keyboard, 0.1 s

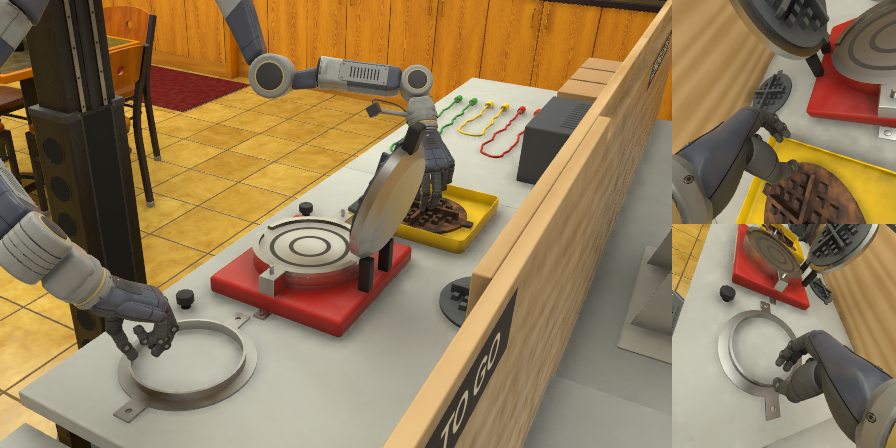R -263 612 754, 0 100 0, 86 0 51, 16, tips 15 31 124, 24 62 125, 6 62 125, -10 40 66, -22 39 60. L 194 588 1227, 1 100 0, -27 0 96, 36, tips 15 -21 124, 24 -72 125, 6 -72 125, -10 -40 66, -21 -39 60. Base. Camera 1484, 1 47 88, 100 -3 0

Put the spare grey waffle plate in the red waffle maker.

R> d1 x1 L> d1 f1 B 22 2 0.1
